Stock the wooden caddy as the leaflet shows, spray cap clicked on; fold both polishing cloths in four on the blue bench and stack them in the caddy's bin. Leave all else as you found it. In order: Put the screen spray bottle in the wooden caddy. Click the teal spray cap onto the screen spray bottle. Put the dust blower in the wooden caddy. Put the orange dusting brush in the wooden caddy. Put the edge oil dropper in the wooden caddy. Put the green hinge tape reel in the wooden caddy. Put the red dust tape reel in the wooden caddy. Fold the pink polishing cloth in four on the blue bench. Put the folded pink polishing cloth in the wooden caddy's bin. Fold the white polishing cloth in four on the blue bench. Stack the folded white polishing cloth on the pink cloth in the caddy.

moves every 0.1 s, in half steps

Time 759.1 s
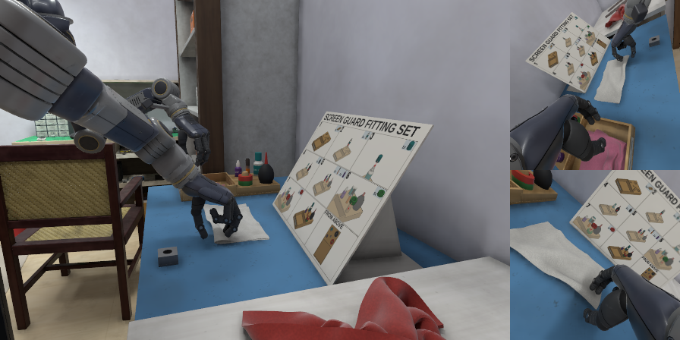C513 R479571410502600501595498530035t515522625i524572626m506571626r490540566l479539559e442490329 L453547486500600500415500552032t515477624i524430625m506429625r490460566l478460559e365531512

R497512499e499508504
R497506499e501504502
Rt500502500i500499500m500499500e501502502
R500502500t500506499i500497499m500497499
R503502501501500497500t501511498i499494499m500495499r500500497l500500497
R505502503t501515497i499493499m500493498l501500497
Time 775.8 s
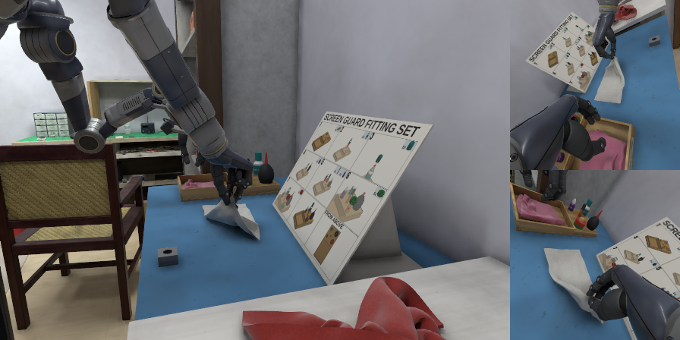C513 R485556422501600500556499583000t515544622i524553625m505553623r490543556l478542551e457452345 L453548486500600500415500552032t515477624i524430625m506429625r490460566l478460559e365531512

R503490514501480502500
R500494506501488502500
R499498504498488501500i497490496
R501496508500488500500
R501494510500488500500e503486528
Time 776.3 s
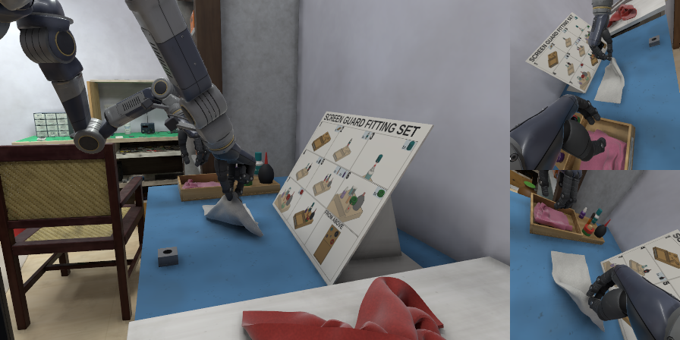C513 R486555425500600500545500589000t515544622i524553625m505553623r490543556l478542551e459442357 L453547486500600500415500552032t515477624i524430625m506429625r490460566l478460559e365531512

R499496509498488501500e502494518
R498498507498490501500e502498512
R499496504498490501500
R502494512498480501500e504500518
R503494527496462501500e508506529
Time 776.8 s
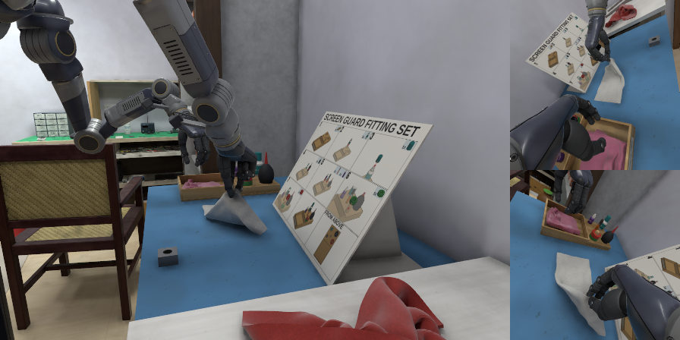C513 R486554428499600498529502596000t515544622i524552625m505553623r490543556l478542551e459441362 L453547486500600500415500552032t515477624i524430625m506429625r490460566l478460559e365531512

R502494537494448502500e511514539
R501496542494444500500e513528533
R499498542494444500500e515540525
R495502542496444499500e517552524
R493506540496444499500e515560525
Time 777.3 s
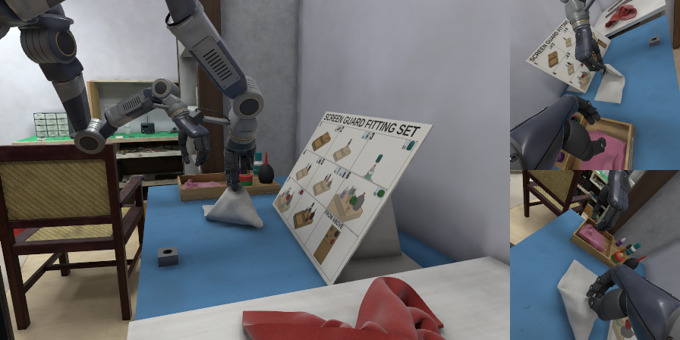C513 R487554440502600493476508597000t515544622i524552625m505553623r490543556l478542551e463449370 L453547486500600500415500552032t515477624i524430625m506429625r490460566l478460559e365531512

R489508537495442497500m500491496e513564532
R485510537494442496500e508566531
R481514536494444496500e505562539
R479516532494444496500e502548556
R476518529494444496500
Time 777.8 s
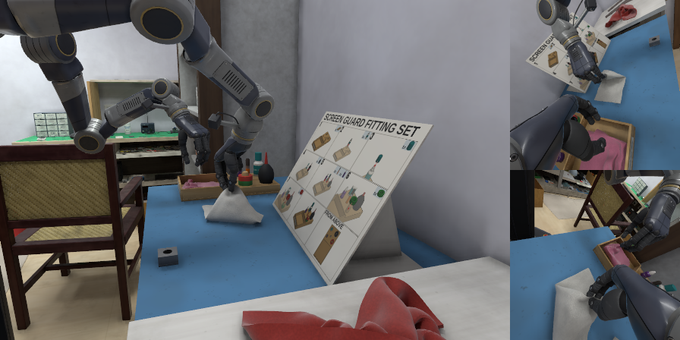C513 R484557449509599490433513573000t515544622i524552625m506553624r490543556l478542551e465464380 L453547486500600500415500552032t515477624i524430625m506429625r490460566l478460559e365531512

R471518527496444495500
R470520525498442494500
R469522521498442494500 L497498499
R468522517498444494500
R467522513498444494500
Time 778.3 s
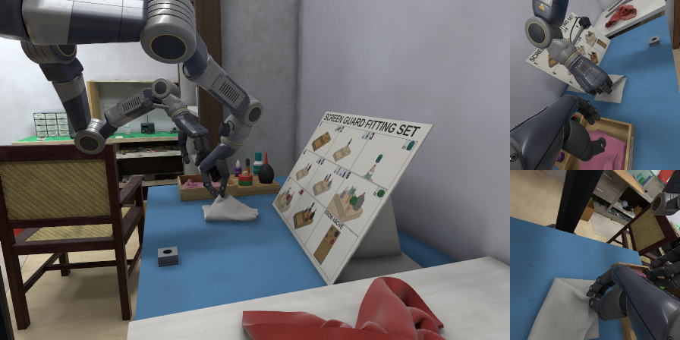C513 R475564456519598496404520522000t514544622i524552625m506554624r490543556l478542551e462470396 L453547486500600500415500552032t515477624i524430625m506429625r490460566l478460559e365531512

R465522510497444492500
R467520507500446494500
R469516502501454496500e492514520
R477512499499468496500e493512511
R489504498499484498500
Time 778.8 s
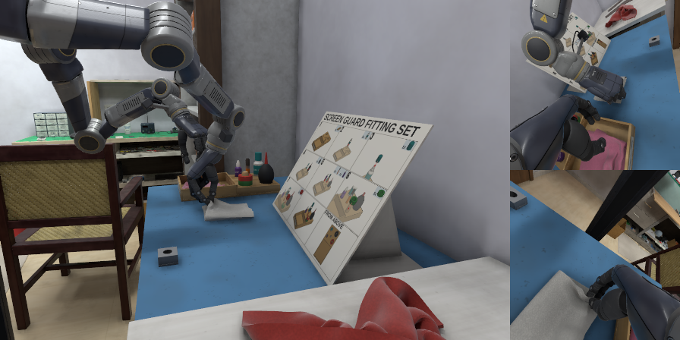C513 R468569458524597504405524482000t514544622i524552625m506554624r490543556l478542551e459473403 L453547486500600500415500552032t515477624i524430625m506429625r490460566l478460559e365531512

hold
R499498498
hold
hold
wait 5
R497504499 Lm500501500
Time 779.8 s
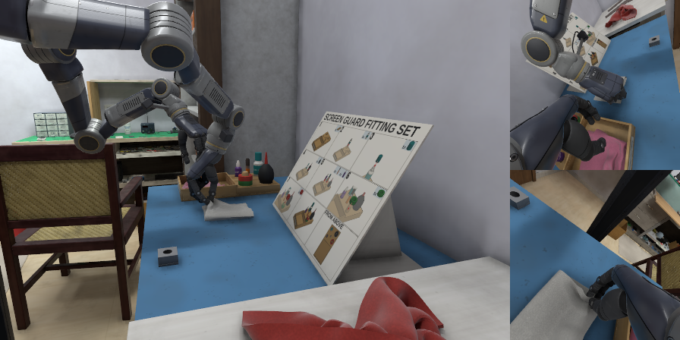C513 R468569458524597504405524481000t514544622i524552625m506554624r490543556l478542551e459473404 L453547486500600500415500552032t515477624i524430625m506429625r490460566l478460559e365531512

R495510497 Lt500499500
R492508496t503510496i498497498m500496498r500499502l500499501 Lt501492499i499503500m500504499r500499498l501500499
R492502496t501494500i499508500m501507500r500499503l501499503 Lt500499500i500499500m500501500r500500499l501500500
R492498496t501483502i500515501m501514501r500498508l501498507 Lt500493499i500503500m500504499r500500498l501500499
R491498497t501481502i500515500m501514501r500499505l501498506 Lt499502501i500501501m500500501r500500501l500501501
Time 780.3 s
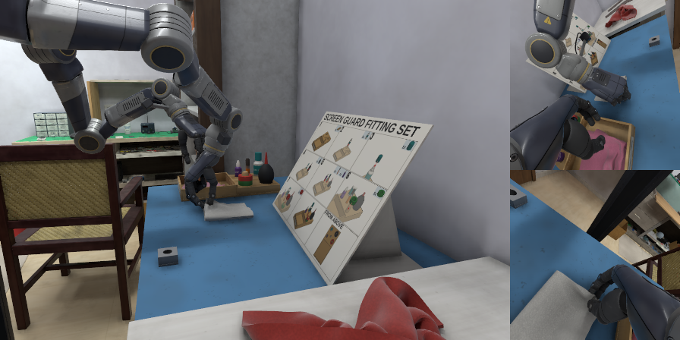C513 R467570458524597504405524481013t515534623i523562625m506563625r490541562l479540556e459474404 L453547486500600500415500552024t515471623i524431625m506433624r490460565l479460558e365531512

R491496497m500509501 Lt500496500i500502500m500502500r500499500
R490492495t500494500i500504500r500500502l500499502 Lt500504501m500498501r500500501l500500501
R495474491500504500500t500499500l500500502
R502458489501510502500r500500502 Li500499500
R512458485500528506500i500499500r500500502
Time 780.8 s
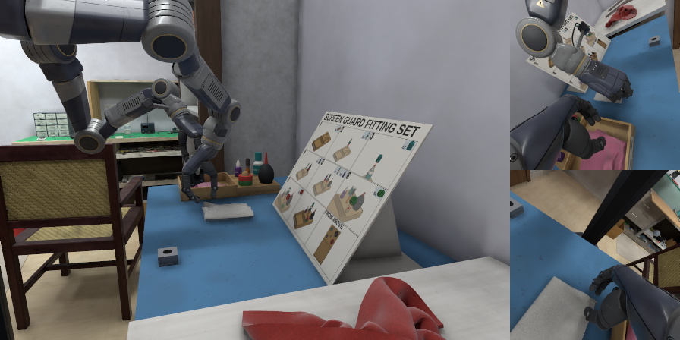C513 R466565456523597504404524485029t515525624i523569625m506569625r490541565l478539559e461470400 L453547486500600500415500552028t515474624i524432625m506432625r490460566l479461559e365531512

R520466483499544509500
R527474480499552511500
R533478478500554513500
R535484478502552512500
R535488478503552509500
